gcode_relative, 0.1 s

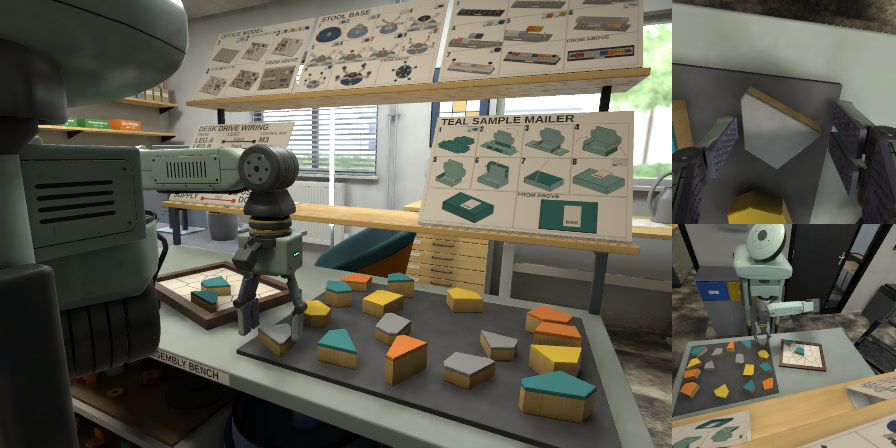R 465 -50 44, 0 0 -100, -13 99 0, 72. Base. Camera 11 -396 310, 87 45 -18, 46 -89 1

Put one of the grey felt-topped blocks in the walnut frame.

G91 G1 X-0.3 Y0.1 Z-0.8
